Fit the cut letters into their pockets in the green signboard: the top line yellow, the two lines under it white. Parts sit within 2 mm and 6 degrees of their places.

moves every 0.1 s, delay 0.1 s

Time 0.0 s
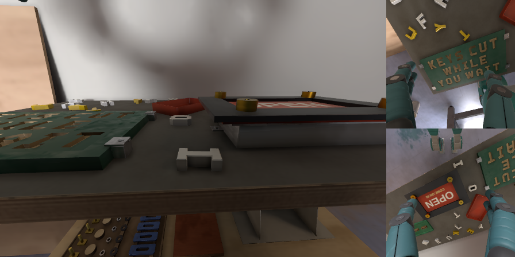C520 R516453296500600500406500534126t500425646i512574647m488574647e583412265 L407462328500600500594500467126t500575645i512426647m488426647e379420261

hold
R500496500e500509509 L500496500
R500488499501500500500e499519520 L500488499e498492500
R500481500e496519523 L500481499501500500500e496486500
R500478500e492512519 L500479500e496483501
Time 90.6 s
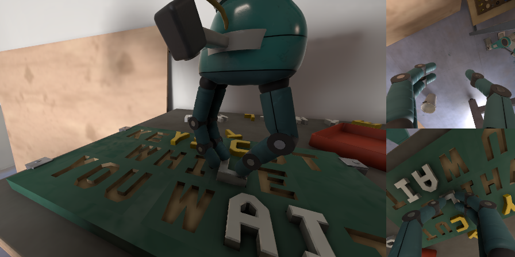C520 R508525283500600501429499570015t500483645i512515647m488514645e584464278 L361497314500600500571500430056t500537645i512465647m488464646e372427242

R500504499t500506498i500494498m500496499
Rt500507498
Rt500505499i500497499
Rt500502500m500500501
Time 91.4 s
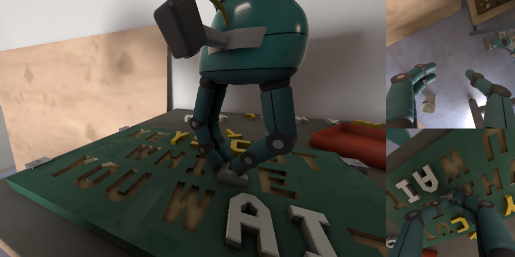C520 R508524282500600500429500570009t500487644i512512646m488512645e584463277 L361497314500600500571500430056t500537645i512465647m488464646e372427241

R517475498500485500500m500515501
R529483497500475499500m500509500
R539490496500466499500i500504500
R544495495500461500500
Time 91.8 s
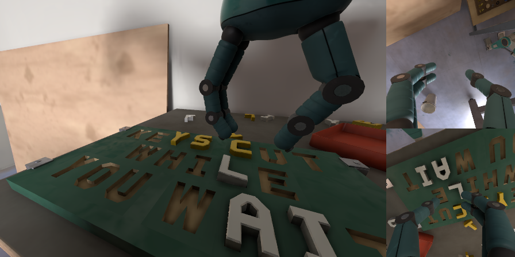C520 R516514282500600500415500553042t500470646i512529647m488529647e591457273 L361497314500600500571500430056t500537645i512465647m488464646e372427241

R546499494500459500500
R547501494500458499500
R547501494500458499500
R546500495500458499500e533499461
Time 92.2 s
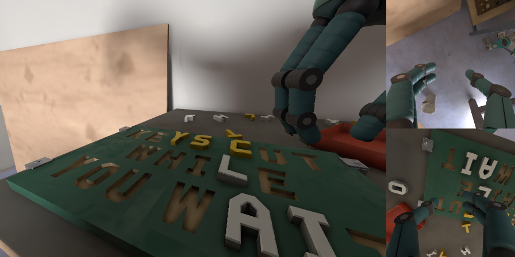C520 R533513280499600501400499503045t500469646i512530647m488531647e609460261 L361497314500600500571500430056t500537645i512465647m488464646e372427241

R546501495500458499500
R546504495500458499500
R546508494499459499500
R541513495500463499500
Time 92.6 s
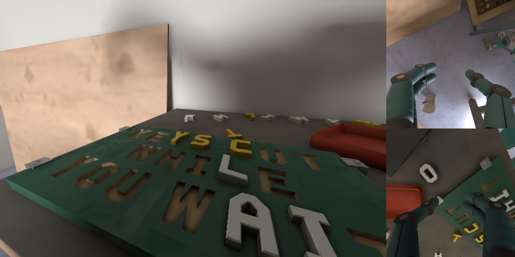C520 R555513277499600501421500438045t500469646i512530647m488531647e623460242 L361497314500600500571500430056t500537645i512465647m488464646e372427241

R533516496500469499500
R521516497500479499500
R511513499500489499500
R504508500
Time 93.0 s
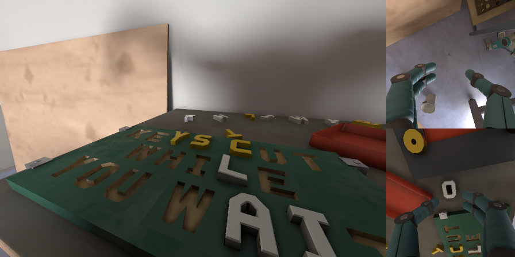C520 R570519276500600500456500410045t500469646i512530647m488531647e629462228 L361497314500600500571500430056t500537645i512465647m488464646e372427241

R501503500500499500500
R500500500
hold
hold
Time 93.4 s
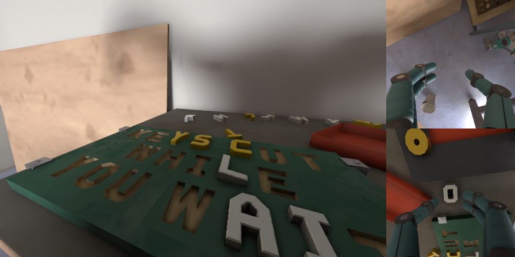C520 R571522276500600500459500409045t500469646i512530647m488531647e629463227 L361497314500600500571500430056t500537645i512465647m488464646e372427241

R500503500
R500507500499501500500
R501511500
R501515501
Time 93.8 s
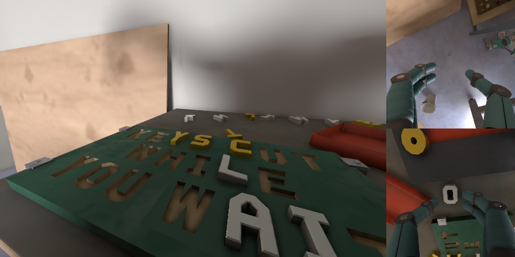C520 R571523276500600500458499409045t500469646i512530647m488531647e629463228 L361497314500600500571500430056t500537645i512465647m488464646e372427241

R500516500
R500514500
R500509500
R500505500
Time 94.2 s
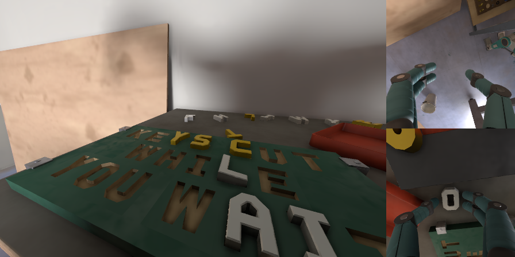C520 R571530276500600499458499409045t500469646i512530647m488531647e629467228 L361497314500600500571500430056t500537645i512465647m488464646e372427241

hold
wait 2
Rt500506500i500495500m500495500
hold
Rt500506500i500495500m500495500
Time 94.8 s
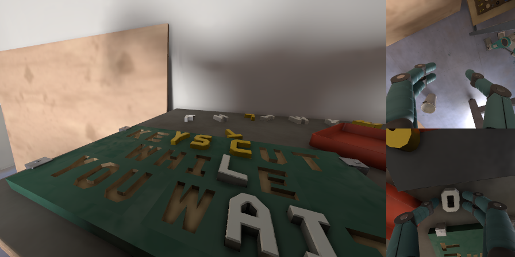C520 R571530276500600500458500409043t500470646i512530647m488530647e629467228 L361497314500600500571500430056t500537645i512465647m488464646e372427241

Rt500506500i500495500m500495500
Rt500506500i500495500m500495500
Rt500501500i500495500m500495500
Rt500504498i500497499m500498499
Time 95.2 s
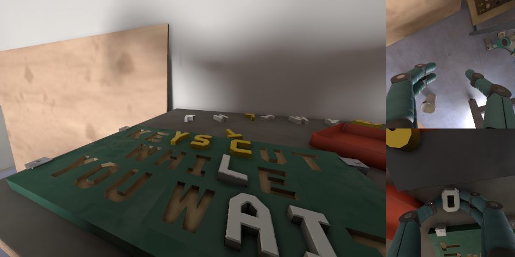C520 R571530276500600500458500409031t500476646i512524647m488524647e629467228 L361497314500600500571500430056t500537645i512465647m488464646e372427241

Rt500509497i500494498m500494498
Rt500515495i500491497m500491497
Ri500490497
Rt500514495m500490497
Ri500489497
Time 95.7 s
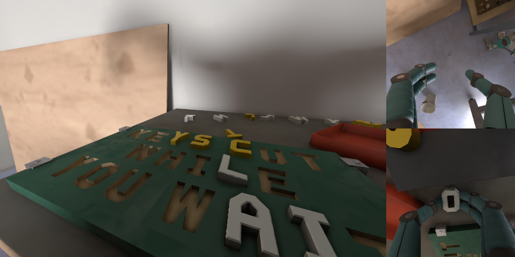C520 R571530276500600500458500409029t500478645i512523647m488524646e629467228 L361497314500600500571500430056t500537645i512465647m488464646e372427241

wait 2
R499487500
R497474500500501500500
R488468502500505499500e496484511
R476469503500510499500
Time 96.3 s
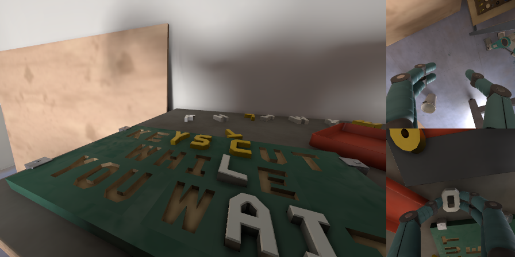C520 R571525276500600500458500409029t500478645i512523647m488524646e629465228 L361497314500600500571500430056t500537645i512465647m488464646e372427241

R459474505500517500500
R445481506500523501500
R436489507500526500500
R433496508500527500500e453497561
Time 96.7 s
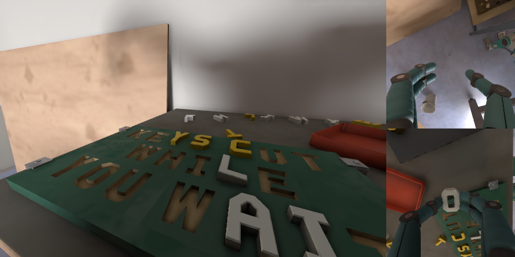C520 R554514277500600500438500422029t500478645i512523647m488524646e622462244 L361497314500600500571500430056t500537645i512465647m488464646e372427241

R432500508500528501500e447496555
R433500506500528501500e443497548
R433500505500528501500e440495541
R432499506500528501500
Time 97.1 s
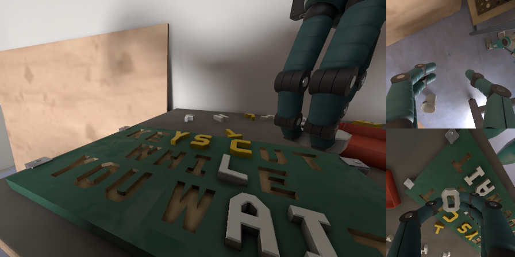C520 R529513280501600499415500448029t500478645i512523647m488524646e599460269 L361497314500600500571500430056t500537645i512465647m488464646e372427241

R432499506500528501500
R432500505500528501500
R432503504500528501500
R434507504500527501500
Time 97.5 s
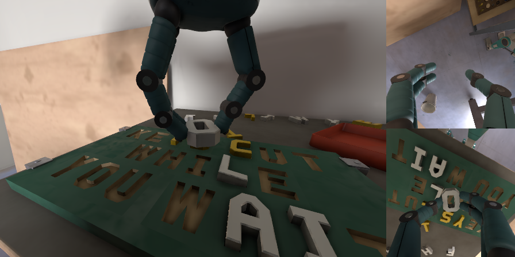C520 R496513282501600499400501492029t500478645i512523647m488524646e571458281 L361497314500600500571500430056t500537645i512465647m488464646e372427241

R440511504501524501500
R450514503501520500500e452501499
R468515502500513501500
R484512501500507501500
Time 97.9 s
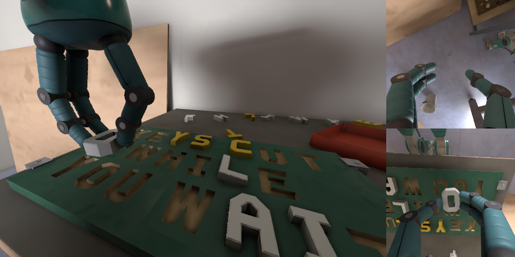C520 R470517283501600499404501528029t500478645i512523647m488524646e545458283 L361497314500600500571500430056t500537645i512465647m488464646e372427241

R495508501500503501500
hold
hold
hold
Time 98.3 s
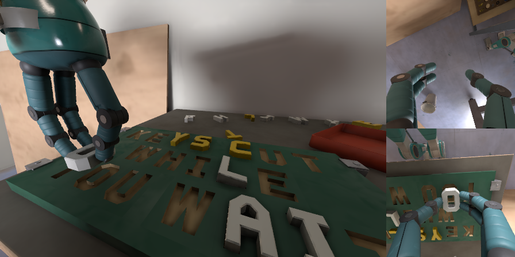C520 R466521284500600499406501534029t500478645i512523647m488524646e541460283 L361498314500600500571500430056t500537645i512465647m488464646e372427241

hold
R501503499501500501500
R501507498
R501509499501500501500
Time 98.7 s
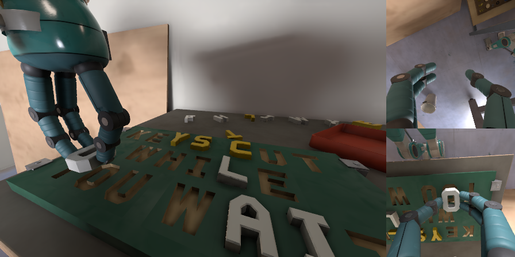C520 R466522283499600500406499534029t500478645i512523647m488524646e542460283 L361497314500600500571500430056t500537645i512465647m488464646e372427241

R501509499
R501508499
R500508500
R500507500
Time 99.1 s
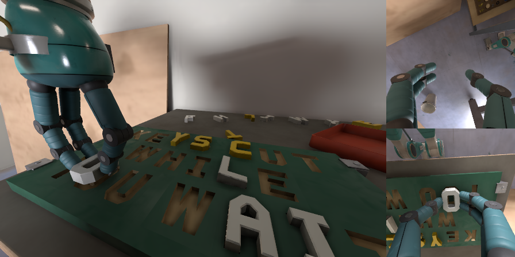C520 R466526283499600501406499534029t500478645i512523647m488524646e542463283 L361497314500600500571500430056t500537645i512465647m488464646e372427241

R500506500
R500504500
R500503500
hold
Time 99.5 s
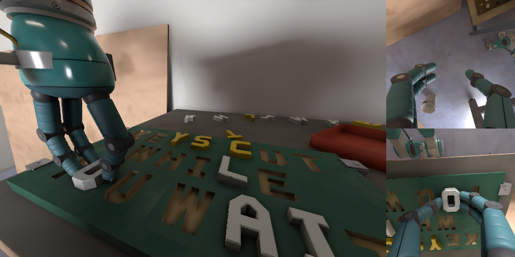C520 R466528283499600501406499534029t500478645i512523647m488524646e542464283 L361497314500600500571500430056t500537645i512465647m488464646e372428241

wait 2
R500501501t500506498i500494498m500494498
R500500501t500501500i500499500m500499500
R500498500t500499500i500502500m500502500
R500497500t500497500i500503500m500503500
R500494500t500497500i500504500m500504500
R500492500t500496500i500504500m500504500
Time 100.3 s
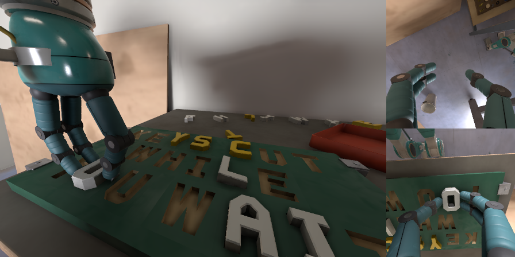C520 R466527283499600501406499534033t500476646i512526647m488526647e542464283 L361497314500600500571500430056t500537645i512465647m488464646e372427241

R500493500t500496500i500502500m500501500
R500494500
hold
hold
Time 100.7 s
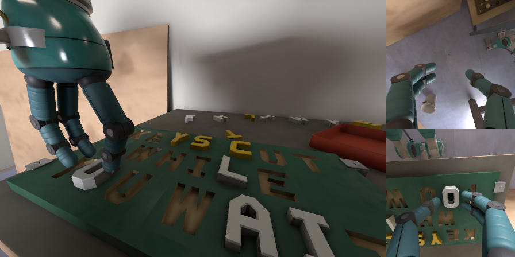C520 R466524283499600501406499534041t500471646i512529647m488528647e542462283 L361497314500600500571500430056t500537645i512465647m488464646e372427241

R500500500
hold
Rt500504500i500495500m500496500
R500499500t500512500i500487500m500488500
Rt500512500m500488500
R500499500t500512500i500488500m500488500
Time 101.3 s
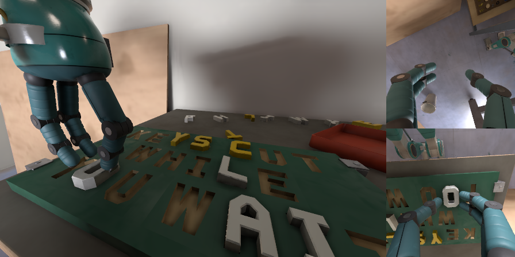C520 R466524283499600501406499534027t500477646i512522647m488522647e542462283 L361497314500600500571500430056t500537645i512465647m488464646e372427241

R499499500t500507498i500494498m500495498
Rt500503500i500496500m500497500
R499499500500500499500t500506498i500495498m500495499
Rt500513495i500489496m500490497
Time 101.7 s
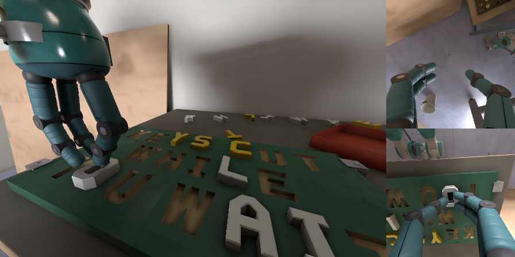C520 R466523283499600501406499534011t500486645i512513646m488514646e542462283 L361497314500600500571500430056t500537645i512465647m488464646e372427241

Rt500501500i500499500m500499500
R500501500t500496502
Rm500504502
R499502500i500503501
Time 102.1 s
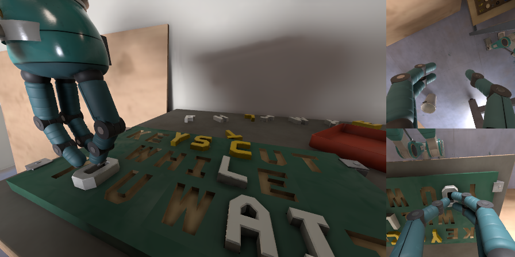C520 R466523283500600501406499534005t500489644i512510646m488511646e541462283 L361497314500600500571500430056t500537645i512465647m488464646e372427241

R499502500
R500504500
R500506500
R500508500
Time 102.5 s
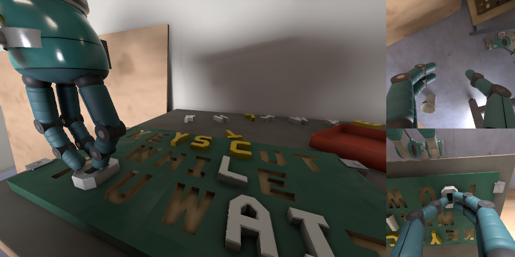C520 R466525283500600501406499534008t500487645i512512646m488512646e541462283 L361497314500600500571500430056t500537645i512465647m488464646e372428241

R500508500
R500508501
R500509501
R500506501t500499501
R500503501
R500502500t500502499i500498499m500498499
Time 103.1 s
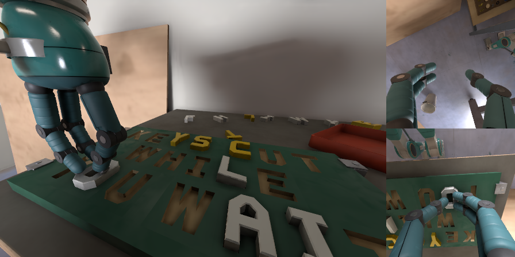C520 R465526283500600501406499534008t500487645i512512646m488512646e541463283 L361498314500600500571500430056t500537645i512465647m488464646e372428242

Rt500505498i500496498m500496498
Ri500496499m500496499
hold
R500500501
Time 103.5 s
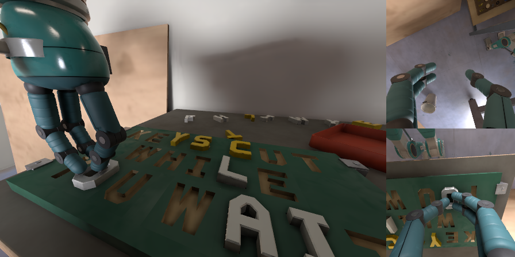C520 R465526283500600501406500534002t500491643i512509645m488509645e541463283 L361497314500600500571500430056t500537645i512465647m488464646e372427241

R501494501t500498500i500502500m500502500
R503487501t500492502i500508501m500507501
R510483501t500488503i500511502m500511502
R521484501t500490502e520487501
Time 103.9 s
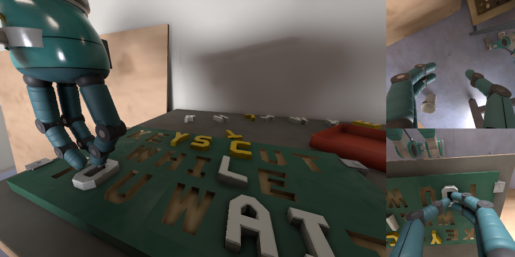C520 R466523283500600501406499534004t500489643i512510645m488510645e542462283 L361497314500600500571500430056t500537645i512465647m488464646e372427241

R537489502m500506501
R551495503
R559499504
R561503504
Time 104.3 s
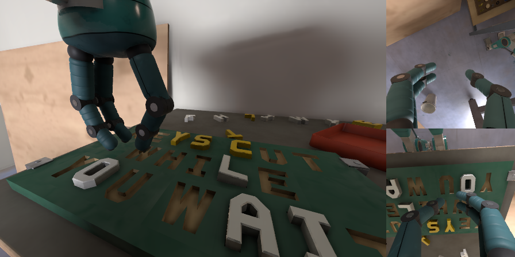C520 R481518284499600501406499534022t500480645i512519647m488519647e557458283 L361497314500600500571500430056t500537645i512465647m488464646e372427241

R555506503
R544507503
R528506502
R514504501500500499500e510499496
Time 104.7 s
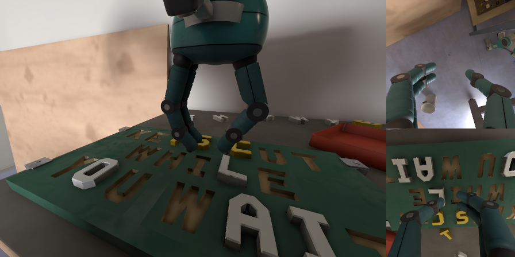C520 R504520286499600501406499534023t500480645i512519647m488519647e580461279 L361497314500600500571500430056t500537645i512465647m488464646e372427241

R505503500e502498499
R501501500e499499500
Re499498500
hold
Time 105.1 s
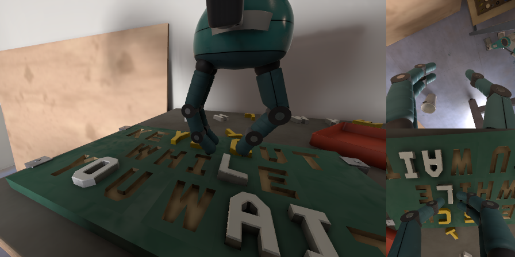C520 R508521286500600501406499534023t500480645i512519647m488519647e583460278 L361496314500600500571500430056t500537645i512465647m488464646e372427241

hold
hold
R500500499500505500500t500504500i500496500m500496500
R500500497500511500500t500505499i500495499m500495499
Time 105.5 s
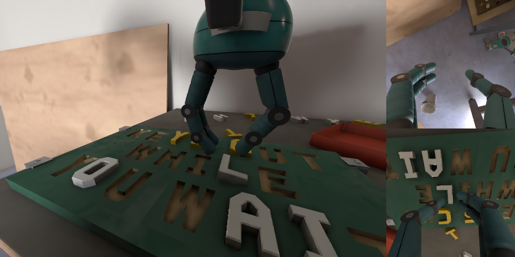C520 R508521286500600501406500535023t500480645i512519647m488519647e583460278 L361497314500600500571500430056t500537645i512465647m488464646e372427241

R501500495500514500500t500503500i500497500m500496500
R501500494500516499500t500506498i500495498m500495498
R501500494499516499500t500511496i500491497m500491497
R501501495499516500500t500499500i500501500m500501500
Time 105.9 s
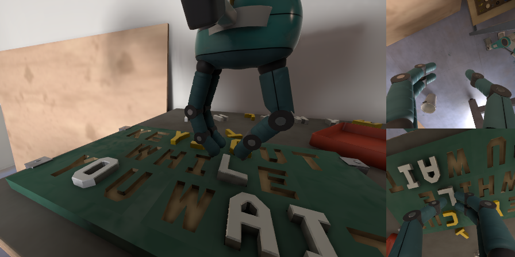C520 R508521284501600501416500554011t500486644i512514646m488514646e583460277 L361497314500600500571500430056t500537645i512465647m488464646e372427241

R501503495500514500500t500496502i500503501m500503501
R500504496500512500500
R500505498500507500500m500502501
R500505499
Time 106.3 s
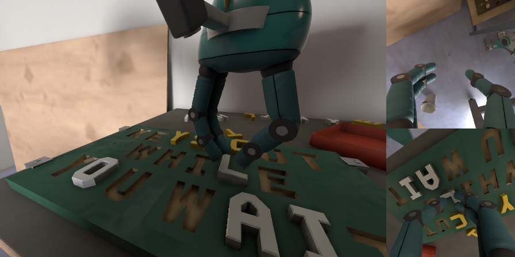C520 R508522282501600500428500570013t500484645i512514646m488515646e583460277 L361497314500600500571500430056t500537645i512465647m488464646e372427241

hold
R500502500
R500503500
R500505500
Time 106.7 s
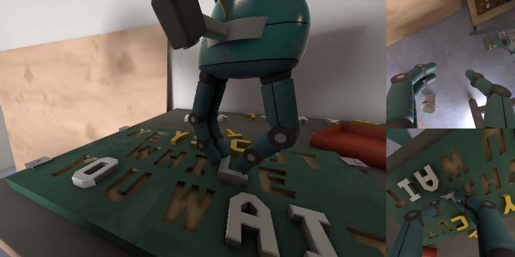C520 R508523282501600500429500570014t500484645i512515646m488515647e583461278 L361497314500600500571500430056t500537645i512465647m488464646e372427241

R500507500
R500508500
R500509499
R501510499m500501501
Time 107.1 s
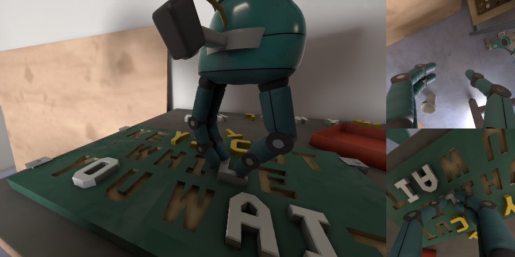C520 R508525282501600501428500570014t500484645i512515646m488514646e583462278 L361497314500600500571500430056t500537645i512465647m488464646e372427241

R501507499
R501504499m500501502
R500503499t500501500i500499500m500501501
Rt500505499i500496499m500498500
hold
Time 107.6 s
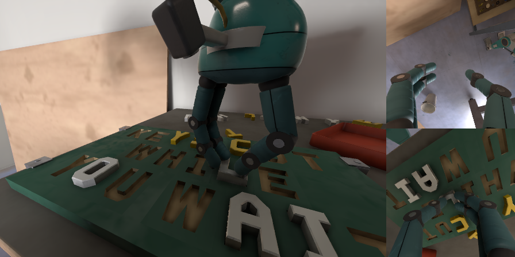C520 R508524282501600500429500570013t500484645i512514646m488514646e583462278 L361497314500600500571500430056t500537645i512465647m488464646e372427241

Rt500503499i500498500
R500504500t500500499i500501500
R500508500t500499500m500501500
R500512500t500498501i500502500m500501501
R501515500
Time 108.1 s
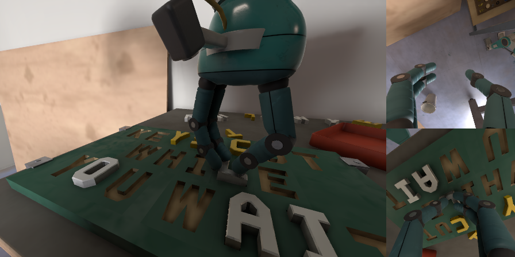C520 R508525282501600501428500570009t500487644i512513646m488512645e583462278 L361497314500600500571500430056t500537645i512465647m488464646e372427241

R501515500t500501501i500499500m500499501
R501508500t500503500i500497499m500497500
R501502500t500504500i500496499
R501500501t500503500i500496499
